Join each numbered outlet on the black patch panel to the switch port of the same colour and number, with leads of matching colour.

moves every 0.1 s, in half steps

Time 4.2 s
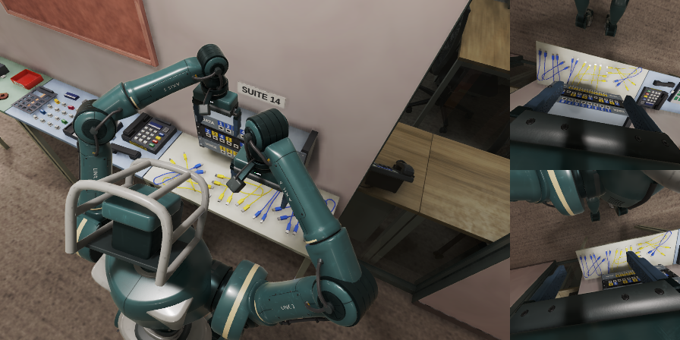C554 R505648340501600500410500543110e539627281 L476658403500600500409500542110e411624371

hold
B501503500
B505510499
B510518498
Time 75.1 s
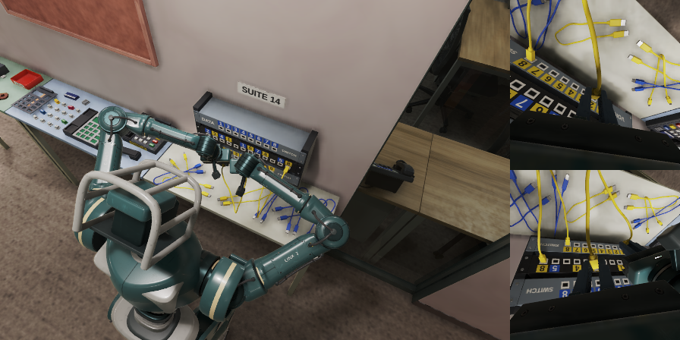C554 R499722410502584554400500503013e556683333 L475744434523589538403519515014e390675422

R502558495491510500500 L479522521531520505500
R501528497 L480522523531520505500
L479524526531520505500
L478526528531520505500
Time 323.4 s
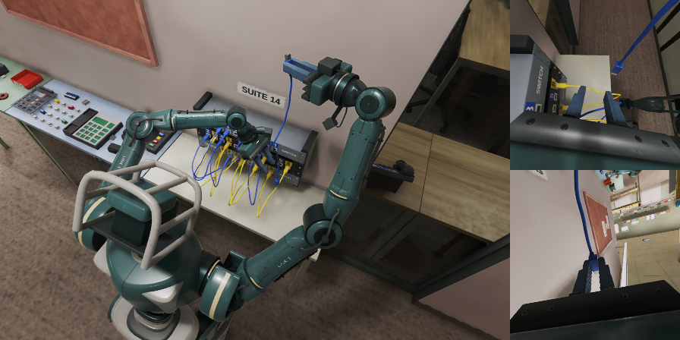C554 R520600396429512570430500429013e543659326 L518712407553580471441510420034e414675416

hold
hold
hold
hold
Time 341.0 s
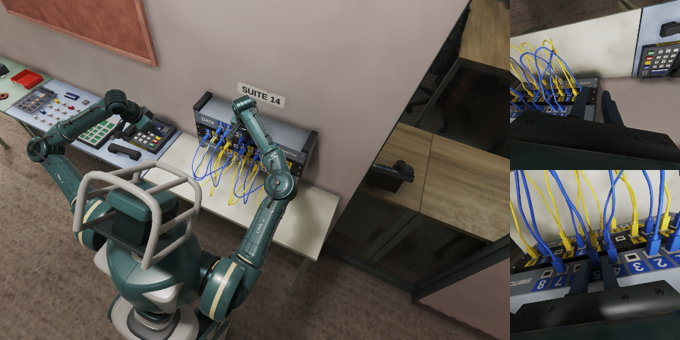C554 R502716443512597520410501545021e523677364 L414708442533590528434500575026e333693405

R511410468507492496500
R526428439507488496500
R546460420508486498504
R557482412508482498500e593488408
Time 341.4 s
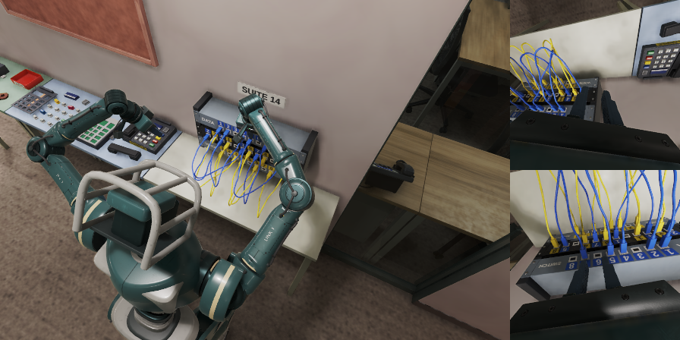C554 R509703430511595528407501536025e532670353 L414708442533590528434500575026e333693405

R560494409508480498500
R558504409508480498500
R560508413508480498500
R563510414508480498500
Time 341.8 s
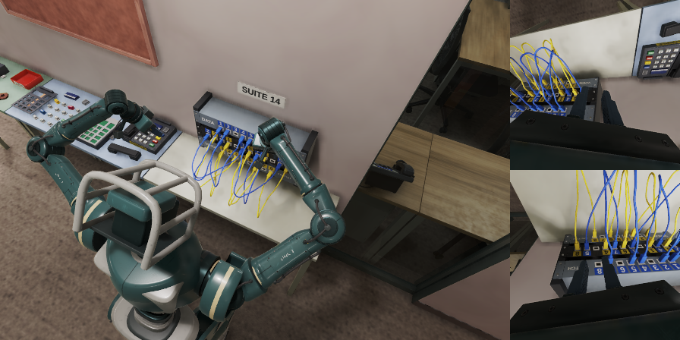C554 R521703411508593536402500521025e551673332 L414708442533590528434500575026e333693405

R562512412508480498500e557538394
R562512412508482498500e549544391
R562512412506484499500e540550394
R564512413504488500500e531556398
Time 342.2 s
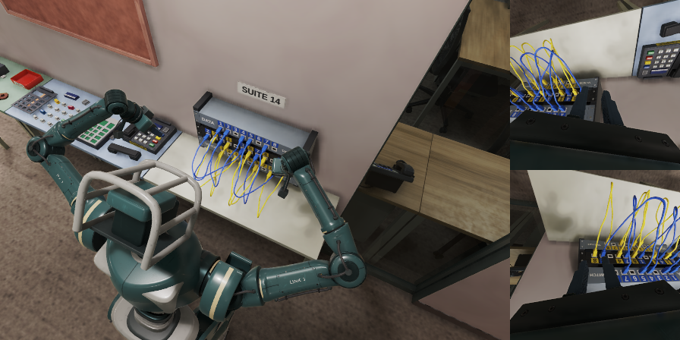C554 R535706392504590543400500508025e562682309 L414708442533590528434500575026e333693405

R561512415502492499500e519552406 L500500500
R549510432500496500500
R533506453
R515504477
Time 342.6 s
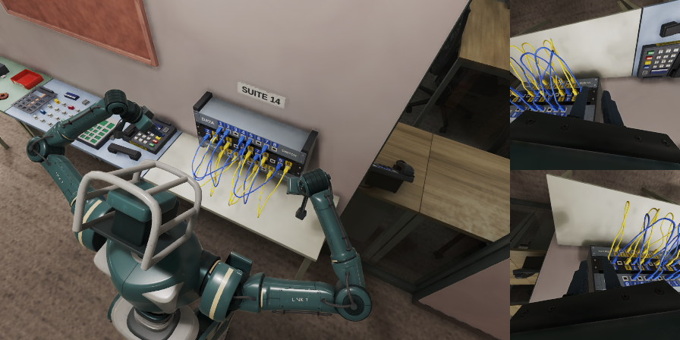C554 R544708379502590544400500506025e565692293 L414708442533590528434500575026e333693405

R505502493
hold
hold
hold
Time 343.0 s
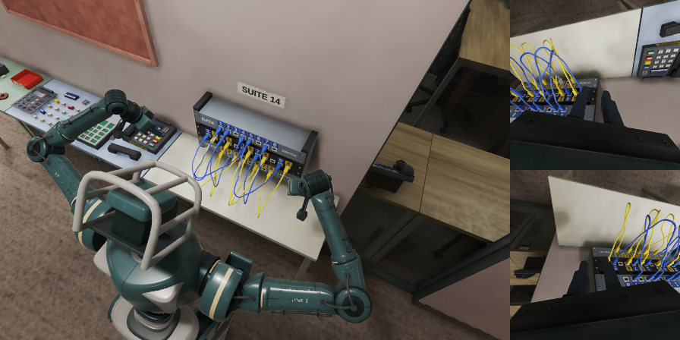C554 R544708378502590543400500506025e565693292 L414708442533590528434500575026e333693405

hold
hold
hold
hold
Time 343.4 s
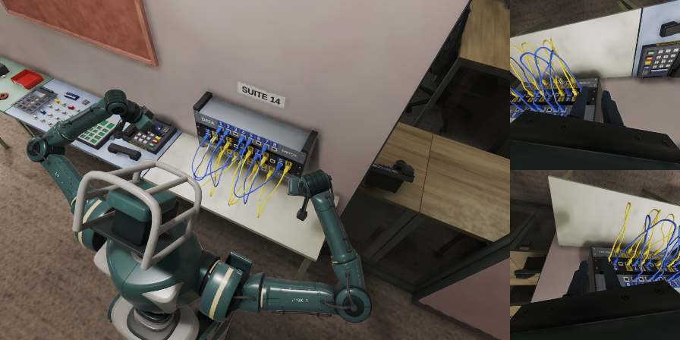C554 R544708378503590543400500506025e565692292 L414708442533590528434500575026e333693405

done
